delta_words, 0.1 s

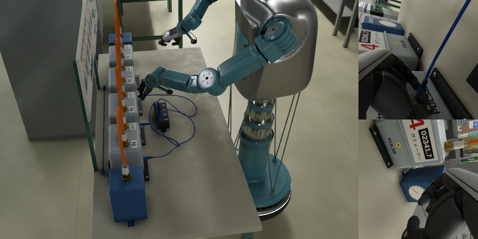R -59 1032 1875, -7 84 54, -99 0 -13, 13, tips 18 28 106, 17 67 107, 7 44 74. L -198 1144 1576, -52 85 -7, 14 0 -99, 2, tips 20 -34 107, 19 -57 108, 6 -46 62. Base. Camera 1204, 0 63 78, 100 1 0

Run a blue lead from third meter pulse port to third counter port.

R left 1 tipaway 0 open 1t500500500i500499500m500500500 L left 12 up 2 near 6 tipaway 0 close 1t501477486i504519487m500500500 B500500500
